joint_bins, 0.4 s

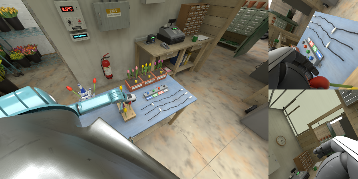R joints 95 50 -38 126 -127 79 -61, 435 -153 854, 57 79 -22, 81 -51 27, 96, tips 15 -12 123, 21 106 124, 4 106 125. L joints -5 41 -20 114 16 -53 3, 392 297 176, 15 27 -95, -89 46 -1, 30, tips 15 -25 124, 21 -69 126, 4 -71 125. Torso joints 522. Base. Head 34 49. Camera 83 44 777, 55 37 -75, 56 -83 0

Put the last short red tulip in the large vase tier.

128 128 128 128 128 128 128 255 128 128 128 128 128 128 128 128 128 128 127 127 124 127 131 127 75 128 128 128 128 129 128 128 131 128 128 128 128 128 128 128
